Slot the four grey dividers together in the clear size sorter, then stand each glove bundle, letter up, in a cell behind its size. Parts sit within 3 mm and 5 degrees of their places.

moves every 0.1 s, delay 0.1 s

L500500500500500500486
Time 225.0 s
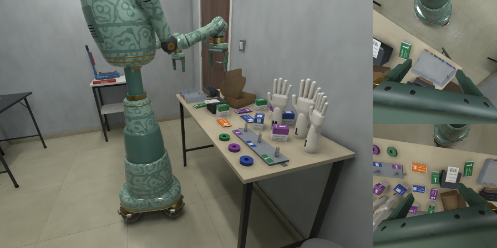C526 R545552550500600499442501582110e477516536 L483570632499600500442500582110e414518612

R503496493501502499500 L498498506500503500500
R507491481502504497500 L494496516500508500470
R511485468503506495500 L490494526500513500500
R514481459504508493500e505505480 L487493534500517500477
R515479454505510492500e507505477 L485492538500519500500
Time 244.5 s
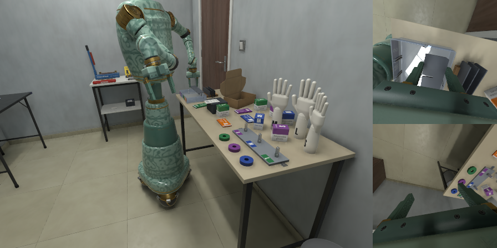C526 R473564456526594477566500575110e477539534 L511614680500600500597500523054e497506727

L512486452500515500500
L513485449500516499500
L513484449499516499500
L513484449499516500500e522522471
L513484449500516500500
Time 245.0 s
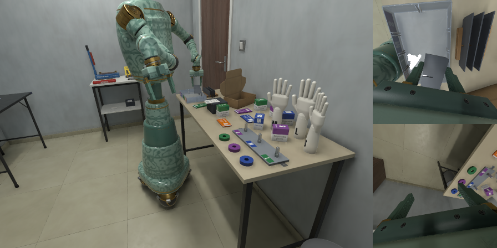C526 R473564456526594477566500575110e477539534 L517607655500600500600500497054e504518718

L513484448500516500500
L512485448500516500500
L513485449499515500500
L513484449499515499500
L513484449500516499500
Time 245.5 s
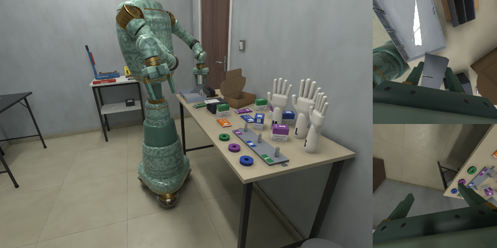C526 R473564456526594477566500575110e477539534 L525598625500600500594500465054e516528698

L512485449500516500500
L512485449499515500500
L512487452499515500500
L510493461499512500500
L507499473499508499500
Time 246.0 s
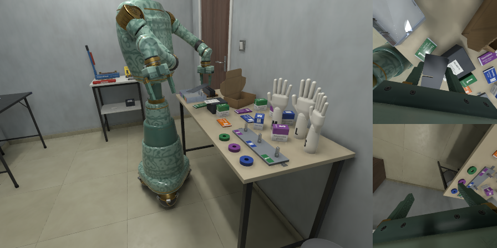C526 R473564456526594477566500575110e477539534 L532590598499600500580500440054e526530672

L503501487500504499500
L500500496
hold
hold
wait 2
R498500498499498502500
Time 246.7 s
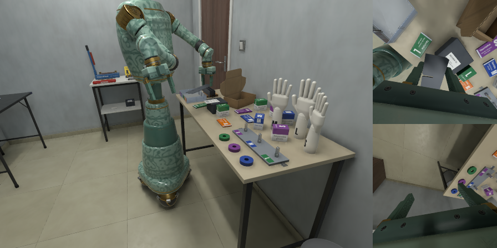C526 R473564456526594477566500575110e477539534 L533591593500600500577500436054e527530665

R496500496498496505500
R494499494497495508500e492506498
R493499492496493510500e489509497
R491500491495491512500e487510496
R489499489494488515500e485510496
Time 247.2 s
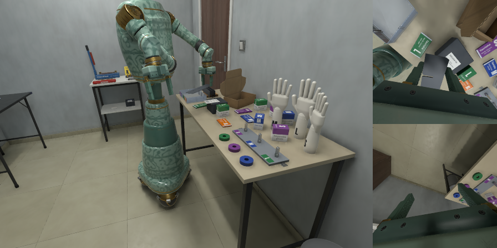C526 R471564453517595475560510579110e474541533 L533591593500600500577500436054e527530665

R489498487493486518500e483511495
R488498486492485521500e480513494
R488498486492483524500e477514494
R489498486492480527500e474513493
R490498486493478530500e471513493
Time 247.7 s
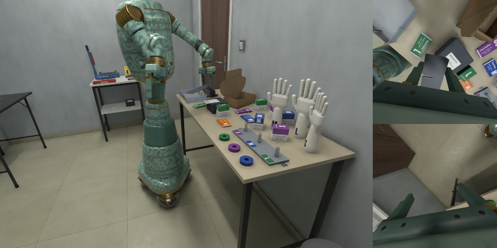C526 R466563447491593464528537588110e464548530 L533591593500600500577500436054e527530665

R492498487493477533500e468513493
R494498488493475536500e464513493
R496500490493473539500e461512494
R499503492494471543500e458510494
R502507495494468547500e455508494
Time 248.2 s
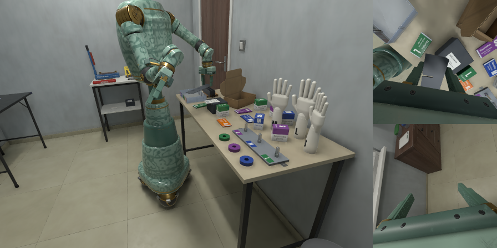C526 R462563440456565438452541578110e447554526 L533591593500600500577500436054e527530665

R507512498494464552500e451506494
R515519500495458559500e448503494
R525524502495455559500e452500495
R533526505497456551500e462498498
R538525507499460540500e473497501
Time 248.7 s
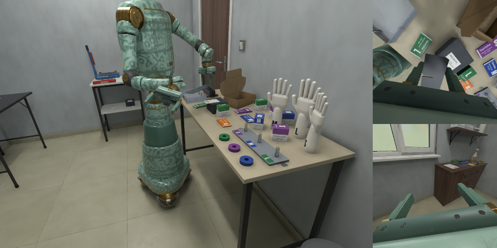C526 R470573440475515404408464518110e422557523 L533591593500600500577500436054e527530665

R542523509500463531500e481498502
R545521511500465524500e487499503
R546518515500466519500e491500503
R546516520500467516500e493500504
R544515525500467513500e495500505
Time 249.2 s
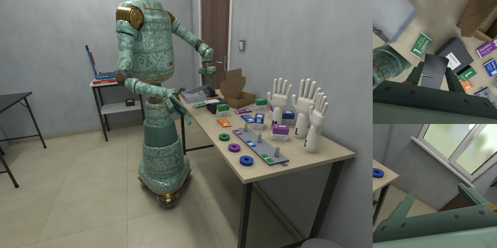C526 R493585446532515407444423468110e412556524 L533591593500600500577500436054e527530665

R542514531500466511500e495500505
R538513537499466509500e494500504
R533511542498466507500e495500504
R529508545498467505500e495500504
R524506549497467503500
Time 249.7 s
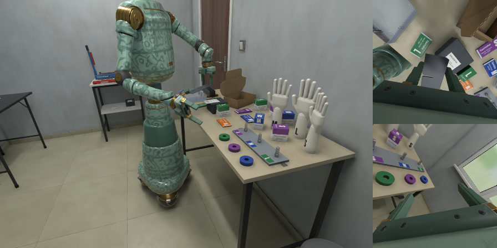C526 R513594466577524441488415449110e410556527 L533591593500600500577500436054e527530665

R518503551496467501500e496500504
R512501553496468500500e495499501
R507497552496469498500e496500502
R501496552495470497500
R496493550495472495500
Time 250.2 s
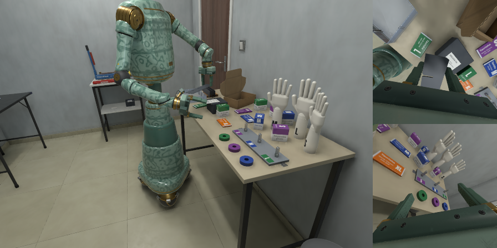C526 R519596494597524491519411458110e407556530 L533591593500600500577500436054e527530665

R492492547495473493500e499500504
R489491544495474492500e500500504
R486491541495475492500e499500503
R483491538495477492500e499501503
R481491534495479491500e499500503
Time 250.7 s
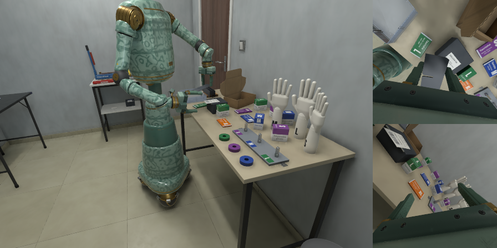C526 R513594519592515536524406478110e405556532 L533591593500600500577500436054e527530665

R481490530495481491500e499500503
R480491527495482491500e500500502
R481492523496484491500e500501501
R482493519497486491500e500500501
R483494516497488492500e500500501
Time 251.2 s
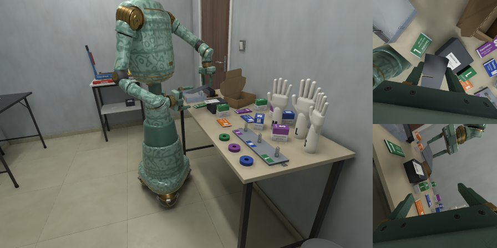C526 R502591535577507563515401493110e404556534 L533591593500600500577500436054e527530665

R484495514497489493500e500500501
R485497512497491494500e500500501
R488498510497492495500e500500501
R490498508498494496500
R493498505499496497500
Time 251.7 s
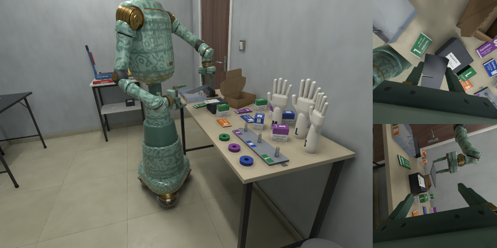C526 R494589541566503575504400500110e403556534 L533591593500600500577500436054e527530665

R496499503499497498500
R498500502
hold
R500499500
hold
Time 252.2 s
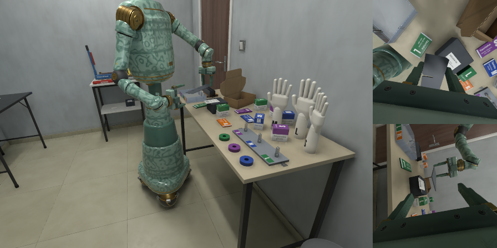C526 R492589543563502578502400501110e403556534 L533591593500600500577500436054e527530665

hold
hold
R506501507501499499462
R512502515501499499460
R516502520501499499460e513506514
R517502521500499500460e514505515
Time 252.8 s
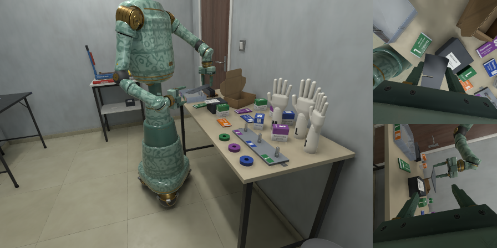C526 R495590545562501578501400500070e405557535 L533591593500600500577500436054e527530665

R516501520500500500464
R514500518
R512500515
R510500513
R506500508
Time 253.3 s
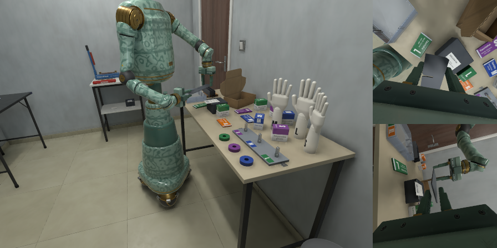C526 R503590555562500578501400500020e411559542 L533591593500600500577500436054e527530665

hold
hold
R499500500500500500480
hold
R500500500
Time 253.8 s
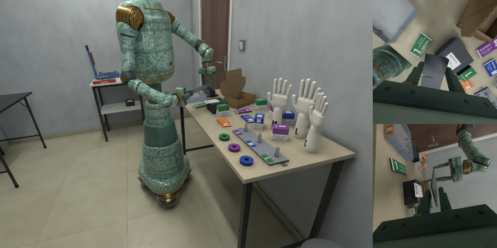C526 R504590557562500578501400500020e412559543 L533591593500600500577500436054e527530665

hold
hold
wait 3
L500500500500500500521
hold
hold
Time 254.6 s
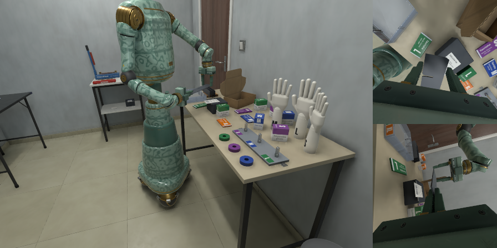C526 R504591557562500578501400500002e412559543 L533591593500600500577500436073e527530665

hold
R500499500503500503500 L499493500
R500499500507500508500 L499483500
R500499500512500515500 L495476494
R499499500518499523500 L487476485
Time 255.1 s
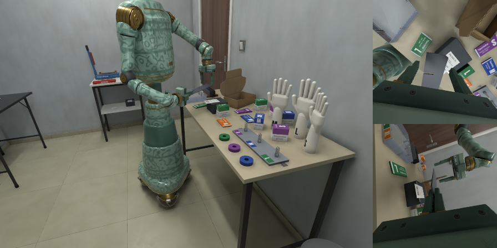C526 R505591557562500578506400495002e412559542 L533587593500600500577500436075e528528665

R499500500524499530500 L480481476500500501460
R500500500529500535500 L476489470500499501460
R500499500531500538500e496498486 L477495471500499500460e496503470
R500499500531500539500 L480497476500499500485
R500499500530500537500 L486498484
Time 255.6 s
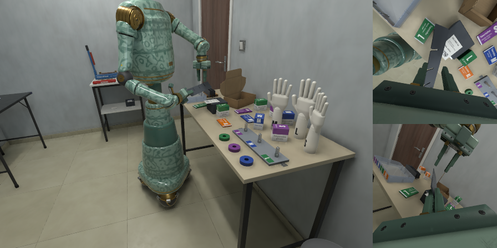C526 R504591557562500579562438452002e410558535 L522579579500600500577500437035e530526653

R500499500527500534500 L494499492
R500500500522499527500
R500499500516499519500
R500499500509500512500
hold
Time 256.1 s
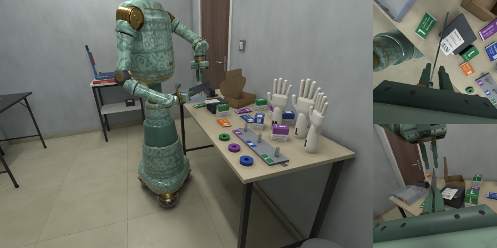C526 R505590557562500579579498438002e409556527 L520579576500600500578500437020e529526648

R499500501501500501500
hold
hold
hold
L499504498499499499500
L499509497
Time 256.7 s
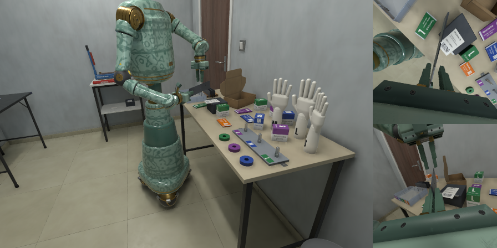C526 R504591557562500579579501438002e409556526 L520579576500600500578500437020e529526648

L499513498
L500514499
L500515500
L500513500
L500510500
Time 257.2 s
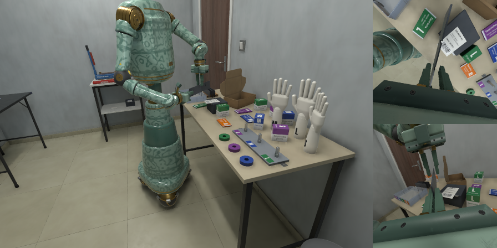C526 R504591557562500579579501438002e409556526 L519586575500600499578499438020e526530648

L500506500
hold
hold
L500499500500500500480
hold
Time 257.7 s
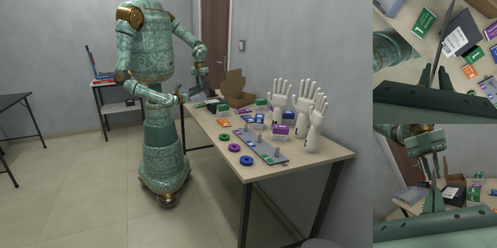C526 R504591557562500579579501438002e409556526 L520589575501600499578499438020e525531648

hold
hold
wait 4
R499499500500500500517
hold
R500500500
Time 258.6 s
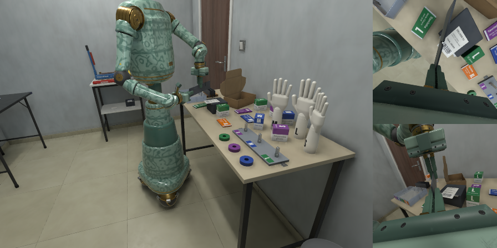C526 R504590557562500578578501438013e409556526 L520589575500600499578499437002e525531648

hold
R497500496
R490499488
R483500479
R478500473
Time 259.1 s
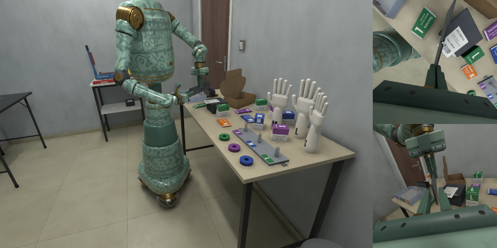C526 R503590555562500578578501438019e407555525 L520589575501600499578499438002e525531648

R482500477
R491500489
L500500501
hold
hold
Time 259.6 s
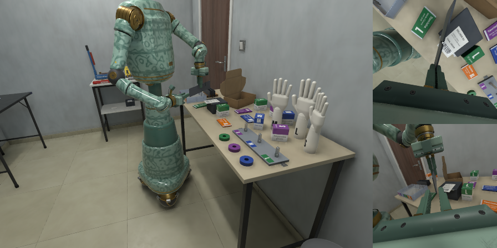C526 R496591546562500578578501438019e403553520 L520589575501600499578499438002e525531648

R496491489500504500500 L498501508498491498500
R492481478500509500500e476492502 L497504518497481495500
R488473469500513499500 L496506528496473493500
R487469464500516499500 L496507536496469492500e492511535
R486467460500517500500 L494509543497468491500e489512538
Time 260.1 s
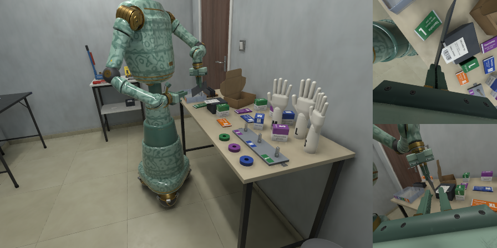C526 R493584538570500571571501430019e395550521 L519590582507600496591492458002e525533656

R486466459500517500500 L493510549499468491500e487510538
R485465459500518499500 L492512557500469491500
R485465459501518499500e475489520 L490513564501472492500
R485466459501517499500e479491522 L488514567501480494500
R485466459500517500500e482490518 L488514568501487496500
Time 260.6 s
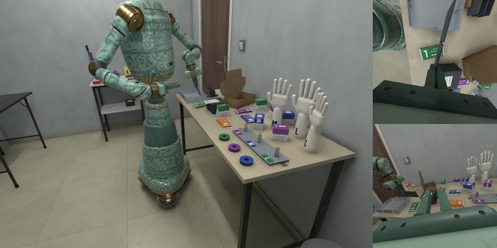C526 R486566517589500546546500411019e378541525 L515596610525597503596475513002e517538679

R485466459500518500500e486493520 L488515567501493498500
R484466459500518499500e488495519 L488515565
R484466459500517499500e490494514 L488515563
R484468460500517499500e494497514 L489516558
R486472465501515499500e497499512 L492518542
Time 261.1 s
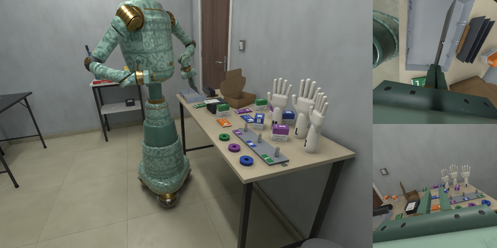C526 R479549498598501520520500402019e370536533 L509603642528596507593471525002e507527708

R489479473501512500500e497498507 L495518525
R495488484e498498502 L498512511
R499496494500502499500e500500501
R500499499e500501501
Re500501502
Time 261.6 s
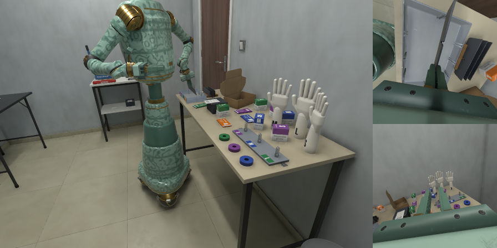C526 R474538484600500500500500400019e368535536 L506611658528596507593471524002e504522715

hold
hold
L500500500
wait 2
L500501499
L500502498
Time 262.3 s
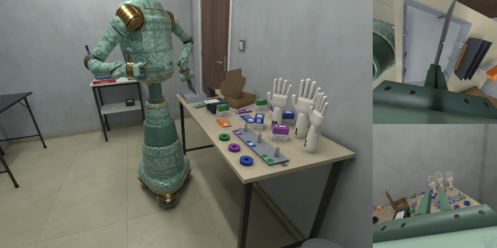C526 R474538484600500500500500400019e369535536 L506611658528596507593471524002e504522715

L500507499
L500510500
L500509500
L500505500
L498503500
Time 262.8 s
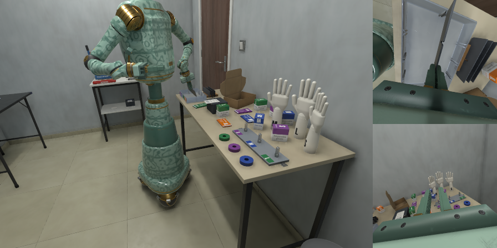C526 R474538484600500500500500400019e369535536 L506615658528596507593471524002e503524714

L497503499500499502500
L498504500498499509500
L502503501496500516500
L505502502495501518500
L506503501495500517500
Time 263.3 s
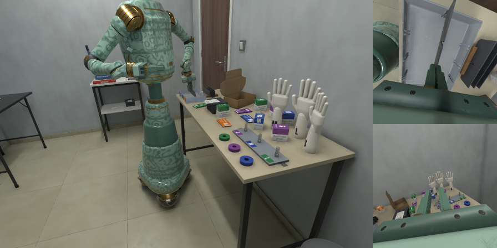C526 R474538484600500500500500400019e369535536 L506616658513599504596487526002e505521715

L504501500497500511500
hold
hold
hold
L500507501
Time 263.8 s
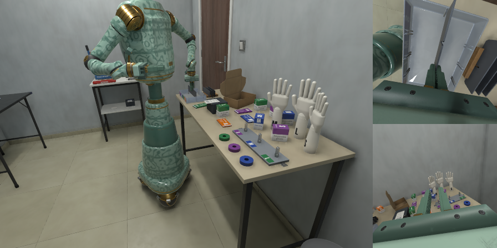C526 R474538484600500500500500400019e369535536 L507617658500600500597500526002e508517715

L500515500
L500517500
L500515500
L500511500
L500506500
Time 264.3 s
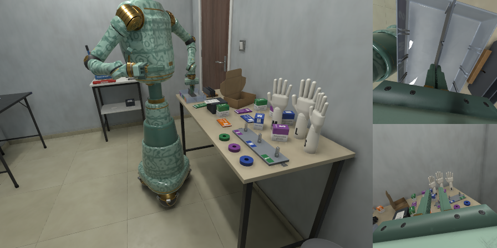C526 R474538484600500500500500400019e369535536 L507624658500600500597500526003e508521713

L500504500
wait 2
L500502500500500500512
L500498500
L500486500
L502472501
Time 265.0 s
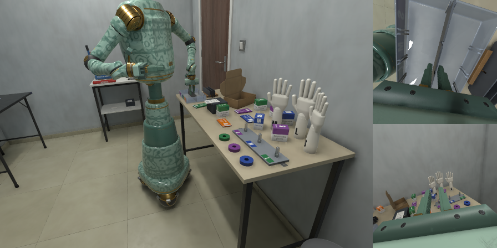C526 R474538484600500500500500400019e369535536 L507624658500600500597500526015e508522713

L511472506
L524480512
L537489517
L545495520
L547498522500501501500
